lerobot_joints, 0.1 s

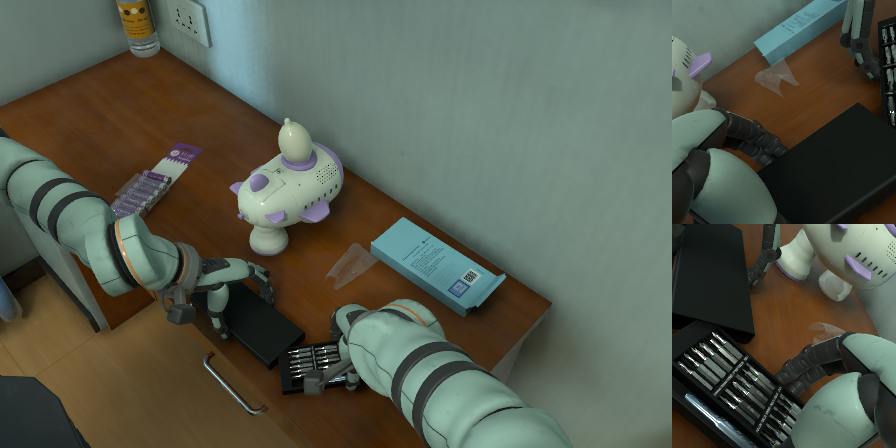R joints 92 42 -107 93 88 -19 20, 492 -18 14, -9 5 -99, 46 89 0, 55, tips 13 3 105, 20 71 106, 6 71 105. L joints 40 48 -60 127 40 -96 125, 425 113 15, 5 -26 -97, -98 -19 0, 60, tips 13 -4 105, 18 -76 105, 4 -77 105. Torso joints 202. Base. Camera 253 -322 678, 41 55 -73, 80 -60 -1
{"right_j1.pos": 91.9, "right_j2.pos": 41.7, "right_j3.pos": -107.0, "right_j4.pos": 93.5, "right_j5.pos": 87.6, "right_j6.pos": -19.4, "right_j7.pos": 19.6, "right_grip.pos": 69, "right_thumb_x.pos": 12.9, "right_thumb_y.pos": 2.8, "right_thumb_z.pos": 104.8, "right_index_x.pos": 20.2, "right_index_y.pos": 70.7, "right_index_z.pos": 105.6, "right_middle_x.pos": 5.5, "right_middle_y.pos": 70.7, "right_middle_z.pos": 105.2, "left_j1.pos": 39.9, "left_j2.pos": 48.2, "left_j3.pos": -59.7, "left_j4.pos": 127.2, "left_j5.pos": 39.6, "left_j6.pos": -95.6, "left_j7.pos": 124.7, "left_grip.pos": 75, "left_thumb_x.pos": 12.7, "left_thumb_y.pos": -3.6, "left_thumb_z.pos": 104.6, "left_index_x.pos": 17.7, "left_index_y.pos": -76.1, "left_index_z.pos": 105.2, "left_middle_x.pos": 3.6, "left_middle_y.pos": -76.7, "left_middle_z.pos": 104.8, "t1.pos": 201.6, "forward.pos": 0.0, "left.pos": 0.0, "turn_left.pos": 0.0}

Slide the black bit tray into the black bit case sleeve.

{"right_j1.pos": 91.1, "right_j2.pos": 44.8, "right_j3.pos": -106.7, "right_j4.pos": 94.2, "right_j5.pos": 92.8, "right_j6.pos": -19.2, "right_j7.pos": 12.3, "right_grip.pos": 51, "right_thumb_x.pos": 13.7, "right_thumb_y.pos": 17.0, "right_thumb_z.pos": 104.8, "right_index_x.pos": 19.7, "right_index_y.pos": 63.5, "right_index_z.pos": 105.4, "right_middle_x.pos": 5.4, "right_middle_y.pos": 63.4, "right_middle_z.pos": 104.2, "left_j1.pos": 39.8, "left_j2.pos": 48.1, "left_j3.pos": -59.7, "left_j4.pos": 127.1, "left_j5.pos": 39.7, "left_j6.pos": -95.6, "left_j7.pos": 124.7, "left_grip.pos": 56, "left_thumb_x.pos": 13.7, "left_thumb_y.pos": -18.9, "left_thumb_z.pos": 104.3, "left_index_x.pos": 17.5, "left_index_y.pos": -66.7, "left_index_z.pos": 105.3, "left_middle_x.pos": 3.6, "left_middle_y.pos": -70.1, "left_middle_z.pos": 104.7, "t1.pos": 201.6, "forward.pos": 0.0, "left.pos": -0.1, "turn_left.pos": 0.0}
